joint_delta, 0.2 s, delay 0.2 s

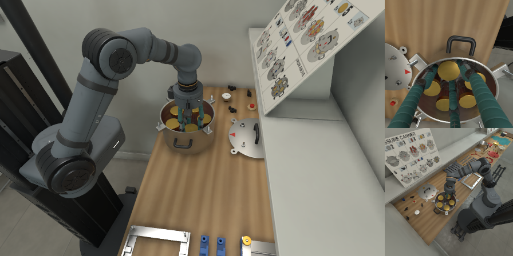R joints 31 -96 35 87 -18 67 -106, 369 290 113, 0 1 -100, -47 -88 -1, 58. Torso joints 712. Base. Camera 597 -248 712, -27 65 -72, 94 34 -4

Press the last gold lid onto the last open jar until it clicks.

R494504494502494512500515 B500500500
